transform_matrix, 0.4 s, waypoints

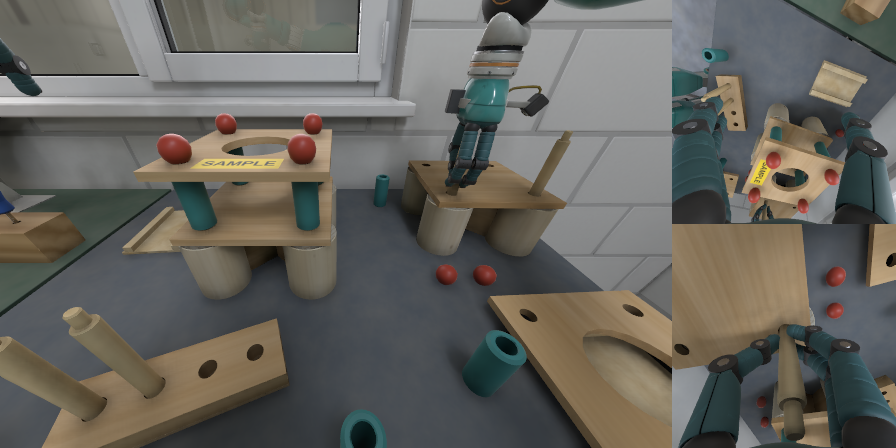R 570 -211 148, 0 1 -100, -99 16 1, 5, tips 0 -11 144, 12 11 145, -12 10 145. L 428 332 293, 0 0 -100, 94 34 0, 126, tips 0 75 146, 12 -74 147, -12 -74 147. Base. Head 0 34. Camera 195 0 303, 83 0 -56, 0 -100 0
right matrix: -0.158 -0.987 -0.004 0.570 -0.987 0.158 0.015 -0.211 -0.014 0.006 -1.000 0.148; gripper: 0.005; thumb: 0.000 -0.011 0.144; index: 0.012 0.011 0.145; middle: -0.012 0.010 0.145
left matrix: -0.344 0.939 0.002 0.428 0.939 0.344 -0.002 0.332 -0.003 0.001 -1.000 0.293; gripper: 0.126; thumb: 0.000 0.075 0.146; index: 0.012 -0.074 0.147; middle: -0.012 -0.074 0.147
base: 0.000 0.000 0.000
head: 0.003 0.601

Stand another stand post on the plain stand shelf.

right matrix: -0.158 -0.987 -0.007 0.570 -0.987 0.158 0.012 -0.213 -0.011 0.009 -1.000 0.148; gripper: 0.006; thumb: 0.000 -0.013 0.144; index: 0.012 0.013 0.145; middle: -0.012 0.012 0.145
left matrix: -0.344 0.939 0.002 0.429 0.939 0.344 -0.002 0.332 -0.002 0.001 -1.000 0.294
